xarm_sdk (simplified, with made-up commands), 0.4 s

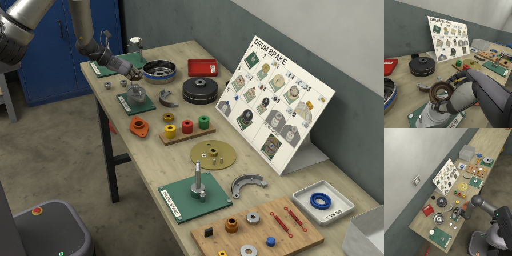R 477 -153 126, 59 18 -79, 30 -95 1, 34, tips 14 8 105, 14 71 106, 5 38 53, -9 36 46. Base. Camera -157 -1414 898, 47 66 -59, 82 -58 0
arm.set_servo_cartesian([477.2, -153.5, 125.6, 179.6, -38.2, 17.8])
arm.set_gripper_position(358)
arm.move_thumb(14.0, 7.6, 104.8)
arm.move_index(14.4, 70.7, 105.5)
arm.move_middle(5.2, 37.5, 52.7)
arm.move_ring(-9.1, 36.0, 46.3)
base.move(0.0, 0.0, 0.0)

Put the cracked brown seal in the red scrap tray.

arm.set_servo_cartesian([464.4, -239.2, 141.1, 179.7, -38.1, 3.4])
arm.set_gripper_position(196)
arm.move_thumb(16.7, 39.9, 97.7)
arm.move_index(16.2, 39.0, 97.5)
base.move(-0.1, -0.1, 0.0)
